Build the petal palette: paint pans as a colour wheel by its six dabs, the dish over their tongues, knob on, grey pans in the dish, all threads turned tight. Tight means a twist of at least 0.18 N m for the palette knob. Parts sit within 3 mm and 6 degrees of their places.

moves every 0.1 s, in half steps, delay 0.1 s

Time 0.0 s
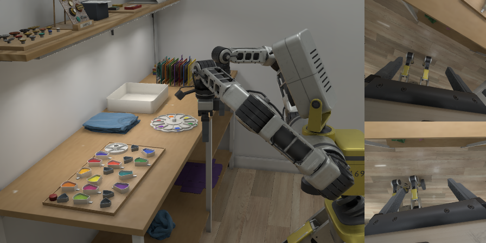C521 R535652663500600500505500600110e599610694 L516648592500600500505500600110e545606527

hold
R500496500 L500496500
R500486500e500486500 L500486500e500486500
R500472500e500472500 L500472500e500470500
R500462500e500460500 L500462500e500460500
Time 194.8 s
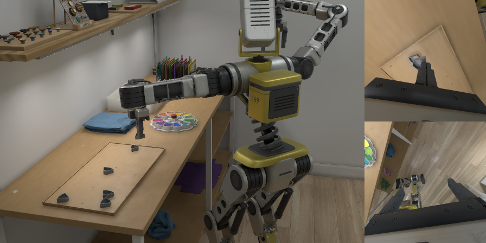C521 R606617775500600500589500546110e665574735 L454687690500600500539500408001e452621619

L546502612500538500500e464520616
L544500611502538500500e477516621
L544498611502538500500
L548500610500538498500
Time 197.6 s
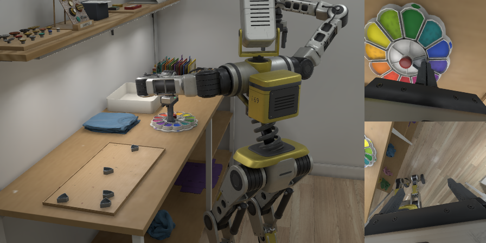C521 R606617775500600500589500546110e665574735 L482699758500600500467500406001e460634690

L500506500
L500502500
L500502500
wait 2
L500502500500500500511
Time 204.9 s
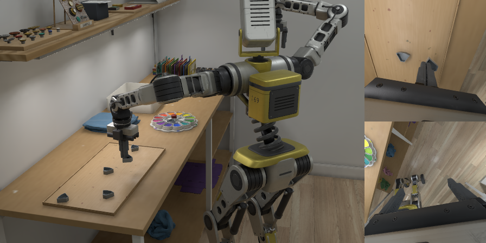C521 R606617775500600500589500546110e665574735 L442687639500600499590500456001e482607585

L530500618502510500500e429526545
L532500619502510500500e424528559
L532500619500510500500e421534571
L532500617500510500500
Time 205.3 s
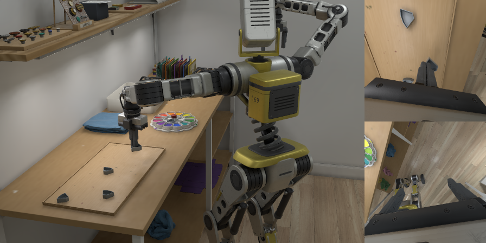C521 R606617775500600500589500546110e665574735 L449687665500600499586500449001e465613598

L530500618502512500500
L530500618500512500500
L532500619500510498500
L532500619500510498500
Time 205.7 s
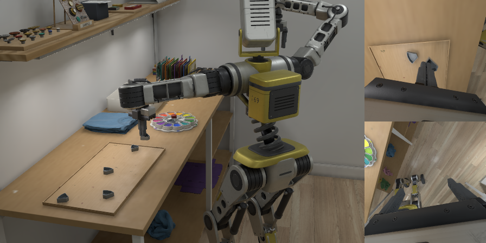C521 R606617775500600500589500546110e665574735 L456687691500600499581500442001e451622620

L532500619502512500500
L532500619502512500500
L532500619500510500500e491520622
L532500619500510500500
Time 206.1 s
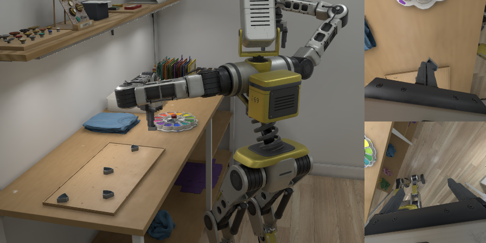C521 R606617775500600500589500546110e665574735 L462687714500600500577499436001e447628640

L532500619502510502500
L532500617502510500500
L532500619502510500500
L532500619502510500500
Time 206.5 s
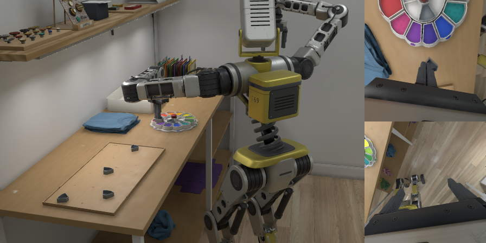C521 R606617775500600500589500546110e665574735 L469687744500600500572500430001e451632674

L532500619502510500500
L530502616500508500500
L528504608502508502500
L523508594502506502500
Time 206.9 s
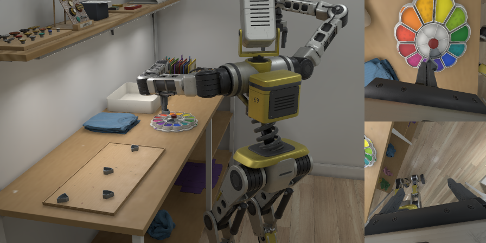C521 R606617775500600500589500546110e665574735 L476687769500600499567499426001e466632697

L516516563502504500500
L508520535
L499516514
L498508504
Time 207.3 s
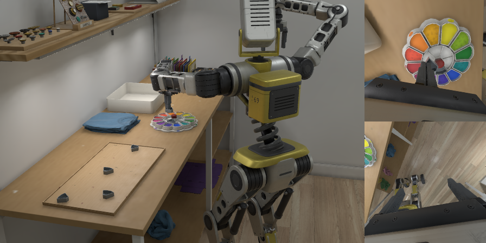C521 R606617775500600500589500546110e665574735 L478690778500600500566500425001e475632706

hold
L500502500
hold
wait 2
L500510500
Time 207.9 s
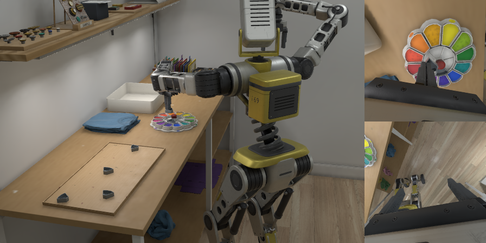C521 R606617775500600500589500546110e665574735 L478691778500600500566500425001e475633706

L500522500500502502500
L500530500
L500530500
L500524500
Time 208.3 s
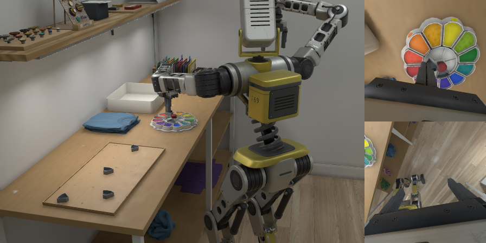C521 R606617775500600500589500546110e665574735 L478696778499600500565501424001e476635706

L500520500
L500514500
L500510500
L500508500
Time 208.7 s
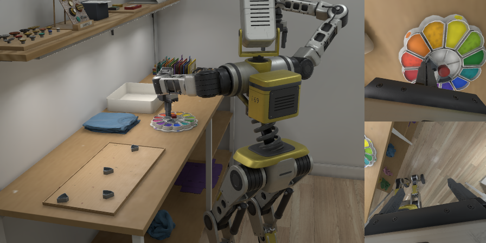C521 R606617775500600500589500546110e665574735 L478700778499600500565501424001e477637706

hold
hold
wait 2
L500502500500500500511
hold
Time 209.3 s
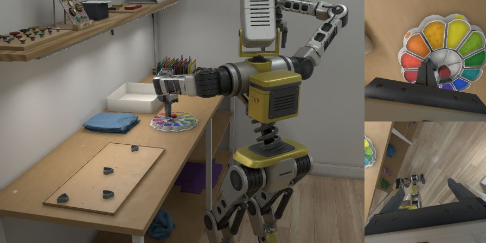C521 R606617775500600500589500546110e665574735 L478700778499600500565501424012e477637706

hold
hold
L500490500498498500500e500486502
L498470496498496500500
L494458475500492500500
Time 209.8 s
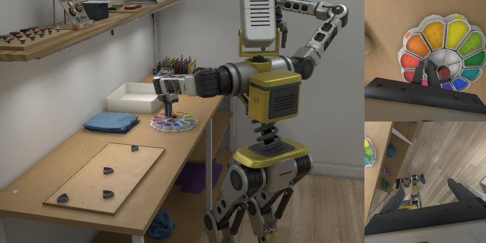C521 R606617775500600500589500546110e665574735 L478699778499600499566500425012e476635706

L484462439502484500500
L472472408500476500500
L468486389500470498500
L468496381500466498500
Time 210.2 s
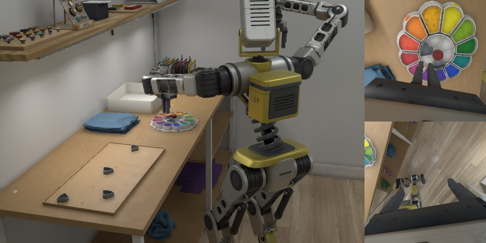C521 R606617775500600500589500546110e665574735 L474692763499600500575501434012e460634689

L469500377498464500500
L467502377498464500500e450492384
L467502379500462498500e460486383
L469500377500458498500
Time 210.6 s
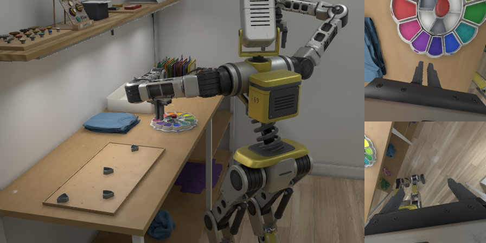C521 R606617775500600500589500546110e665574735 L467691737499600500590501457012e449633663

L469500377498458498500
L467500379498458500500
L467502379498456500500
L469502379500456500500
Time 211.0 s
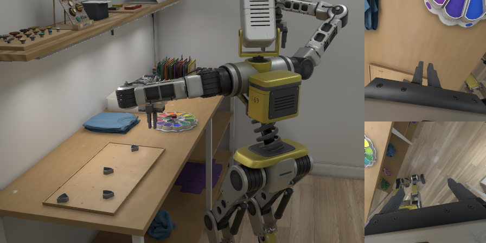C521 R606617775500600500589500546110e665574735 L460691710499600500599501487012e447628636

L468500381500456498500
L468500381498456498500
L469500379498454500500
L467500379500454500500
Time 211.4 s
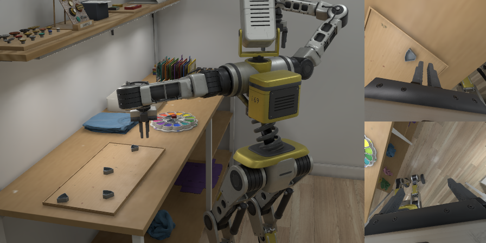C521 R606617775500600500589500546110e665574735 L454691684500600500598500521012e456618611

L467500379500456500500e569452407
L466500381498458500500
L468500381500458500500
L469500379500458500500
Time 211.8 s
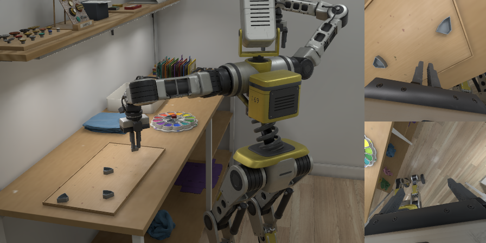C521 R606617775500600500589500546110e665574735 L447691658500600500585500552012e471608593

L469500379500458500500e570472453
L466500381498460500500e563482460
L466500381498462500500e554488470
L468502381500466500500
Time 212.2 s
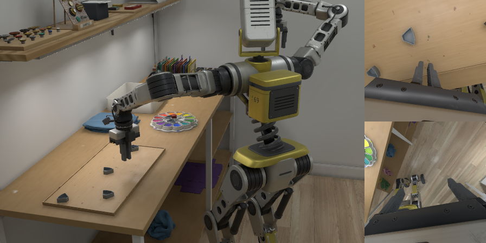C521 R606617775500600500589500546110e665574735 L440692631500600500565500576012e486603584

L468504381500466500500
L470508388500470500500
L471514398500474500500
L478516418498480500500
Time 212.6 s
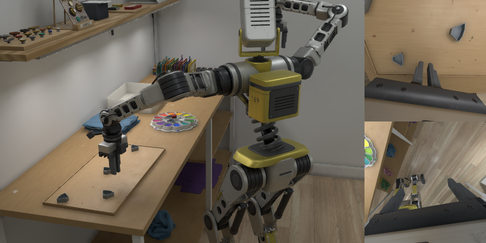C521 R606617775500600500589500546110e665574735 L434692609500600501547499588012e491603581

L486514445498486500500
L490510469
L495506486500498500500
hold
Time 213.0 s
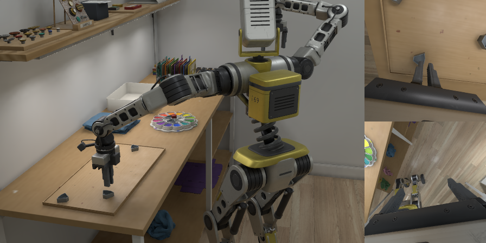C521 R606617775500600500589500546110e665574735 L430696595500600500537500593012e492606581

hold
hold
hold
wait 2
L500512502
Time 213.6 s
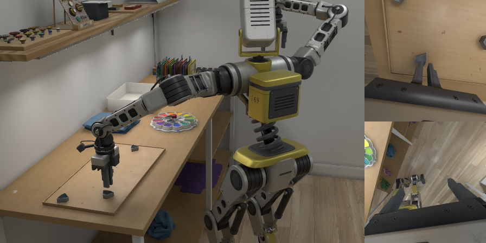C521 R606617775500600500589500546110e665574735 L430696595500600500536500593012e492605581

L498526504500498500500
L498530502
L500524502e496514500
L500514500e500512498
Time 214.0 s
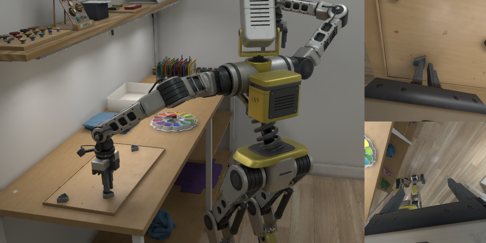C521 R606617775500600500589500546110e665574735 L430701595500600500535500594012e490608581

L500504500498500500488
hold
L500500500
hold
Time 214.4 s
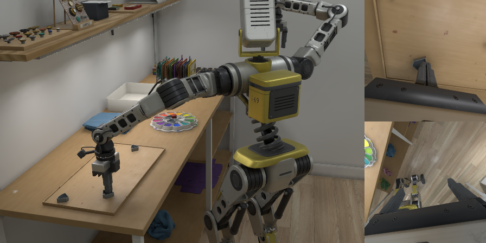C521 R606617775500600500589500546110e665574735 L430702595500600499535500593001e489609581

L500498500
L500480500
L502460502500502500500
L507444517500508500500
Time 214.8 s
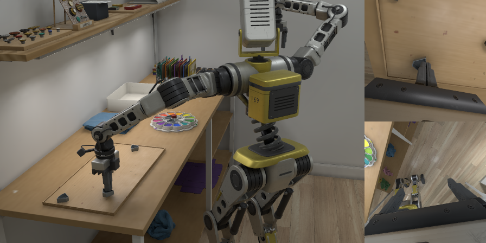C521 R606617775500600500589500546110e665574735 L430699595500600500536500593001e490608581

L513440537502516500500
L527454568500524500500
L537472597500530500500
L542488611500534500500
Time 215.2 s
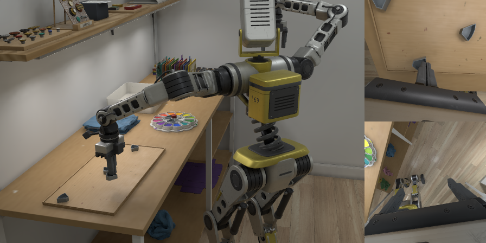C521 R606617775500600500589500546110e665574735 L436687609500600500551500586001e494600581

L544498613500536500500e477498510
L544500613500538500500e467506514
L544500613502540500500e457510519
L544500611502540498500e446514526
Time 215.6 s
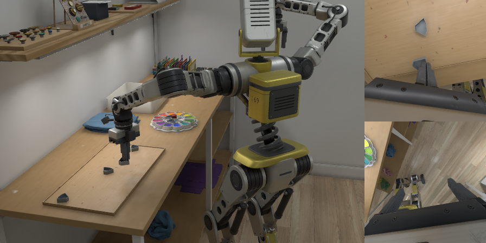C521 R606617775500600500589500546110e665574735 L445687634499600500574501568001e487601584

L542500613500542498500e433520535
L542502613500544500500e427530543
L544502613500544500500e422538553
L544500613502544500500e421544565
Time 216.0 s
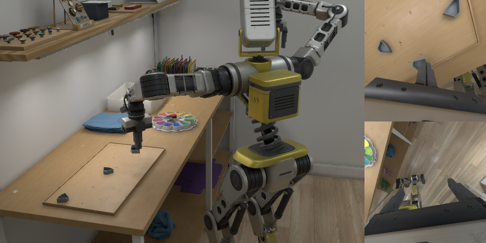C521 R606617775500600500589500546110e665574735 L454687659500600499592501540001e470607594

L544500611500546498500
L544500611500546500500
L544500613500546500500
L544500613502546500500
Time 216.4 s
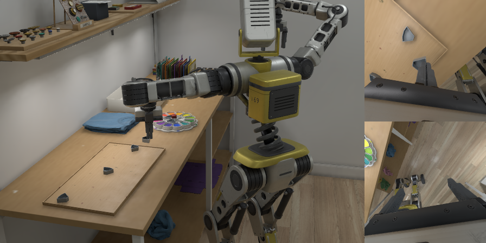C521 R606617775500600500589500546110e665574735 L464687684500600499600500506001e454620614

L544500613502546500500
L544500613500544500500
L544500613500544500500e484542633
L544500615502544500500e497528630
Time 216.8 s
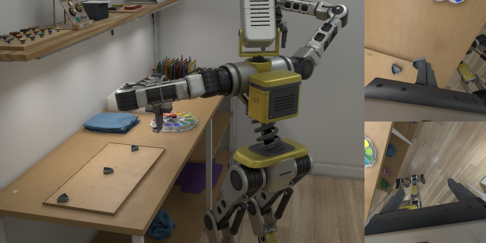C521 R606617775500600500589500546110e665574735 L473687709500600499596500472001e447631642

L544500613502542500500
L546500614500540500500
L546500614500538500500
L544500613500536500500
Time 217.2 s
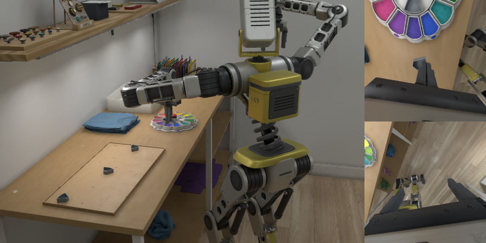C521 R606617775500600500589500546110e665574735 L483687734500600499583500444001e451636670

L542500611502534500500
L541504601502530500500
L536510587502524498500
L524516560502516500500
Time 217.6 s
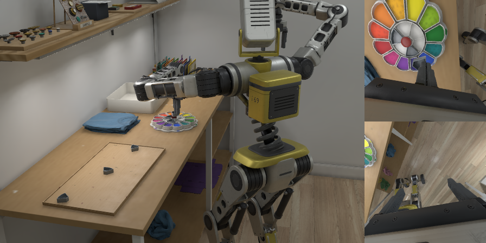C521 R606617775500600500589500546110e665574735 L492688756500600499568499427001e462637691

L510520533502508500500
L503514514
L500508504
hold
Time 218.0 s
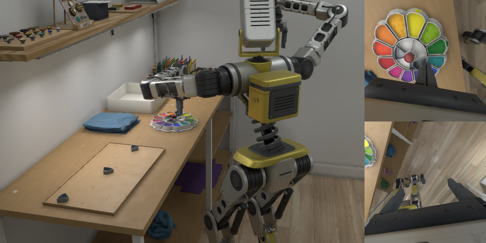C521 R606617775500600500589500546110e665574735 L493691761500600500566500424001e465638695

hold
hold
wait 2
L502510500
L502520500500498500500
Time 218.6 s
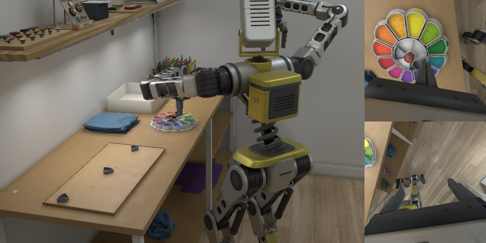C521 R606617775500600500589500546110e665574735 L493691761500600500566500425001e465638694

L502528500
L500530500
L500524500
L500520500
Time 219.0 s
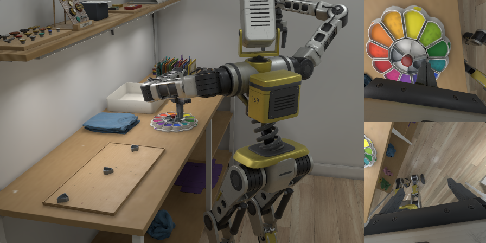C521 R606617775500600500589500546110e665574735 L493697761500600500566500425001e466641694

L500514500
L500512500
hold
L500504500
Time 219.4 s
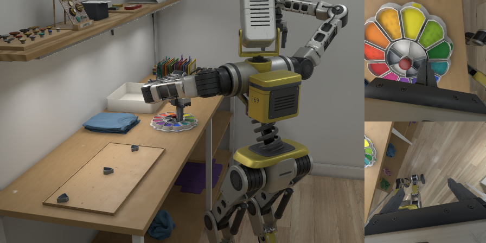C521 R606617775500600500589500546110e665574735 L493700761500600500566500425001e466642694

hold
hold
L500502500500500500511
hold
L500502500
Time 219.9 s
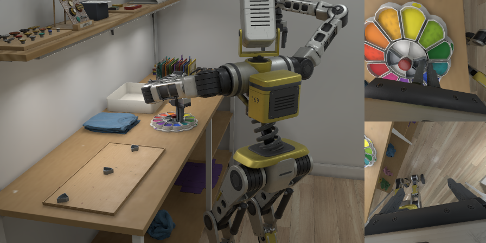C521 R606617775500600500589500546110e665574735 L493700761500600500566500425012e466642694

hold
L498490500e498488504
L498472498500498500500
L485458481500492500500
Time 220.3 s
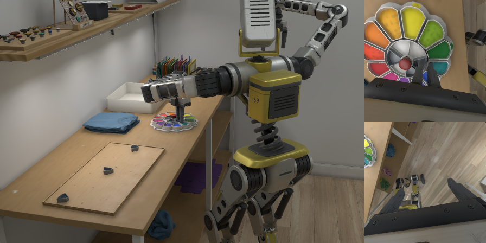C521 R606617775500600500589500546110e665574735 L493698761500600500567500426012e465640694

L465462451500486500500
L445472428500480500500
L434488413498474500500
L430496407500470500500
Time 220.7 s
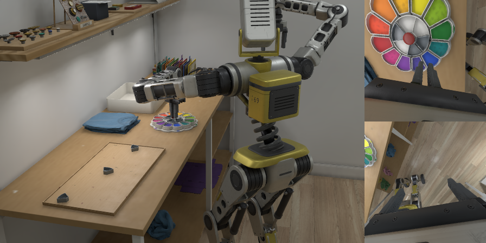C521 R606617775500600500589500546110e665574735 L482691746500600500577500436012e455638680

L431500405500468500500
L431500405500466500500
L429502405498466500500e474476392
L429500405498466500500
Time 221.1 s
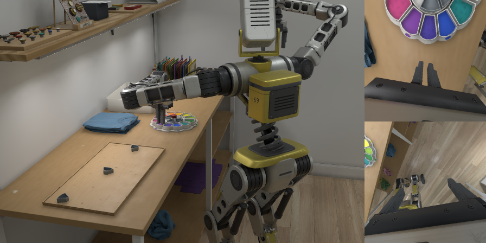C521 R606617775500600500589500546110e665574735 L469691728499600501589501455012e449637662

L431500405500466500500
L431502405500466500500
L429504405498468498500
L432510411498472500500
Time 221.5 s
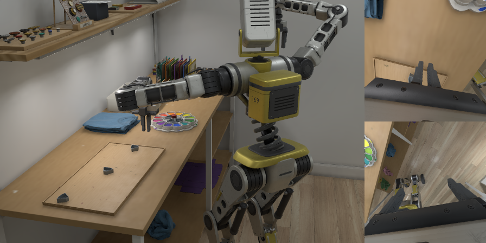C521 R606617775500600500589500546110e665574735 L454692707500600500598500479012e447630638

L441516422500478500500
L454516439500484500500
L467514456500488500500
L482510475
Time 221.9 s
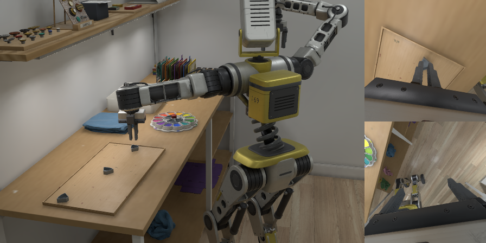C521 R606617775500600500589500546110e665574735 L441695690500600500600500496012e451623620

L493506489
hold
hold
hold
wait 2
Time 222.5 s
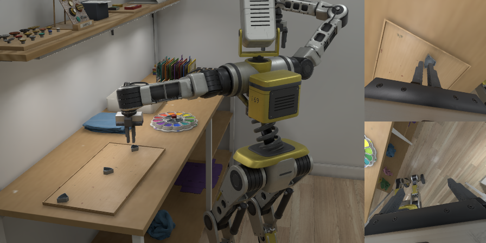C521 R606617775500600500589500546110e665574735 L441696689500600500600500496012e451623619

hold
L498512500
L498526500
L500528500
L500524500
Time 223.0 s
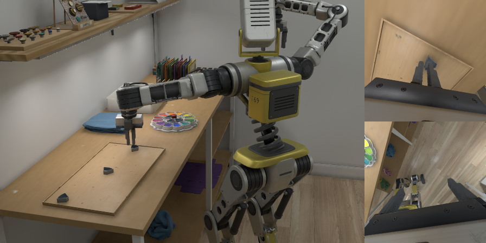C521 R606617775500600500589500546110e665574735 L440700689500600500600500496012e451624620

L500514500
L500504500500500500488
L500500500
hold
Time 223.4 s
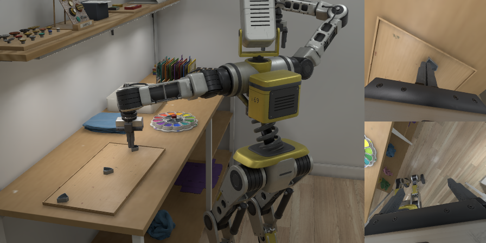C521 R606617775500600500589500546110e665574735 L440702689500600500600500496001e451624621

hold
L500496500
L500480500
L500460500
L500450500
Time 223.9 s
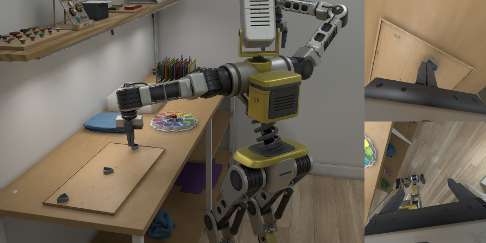C521 R606617775500600500589500546110e665574735 L440699689500600500600500496001e451624620

L500446500
L500444500
L502444506498498500500
L514452533
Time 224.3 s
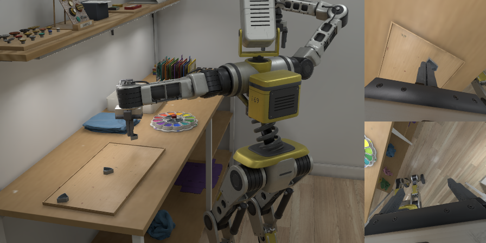C521 R606617775500600500589500546110e665574735 L440687689500600500600500496001e452622618

L529466564500496500500
L540480589500494500500e476526583
L545492605500492500500e478530607
L548498614500490500500e486530617
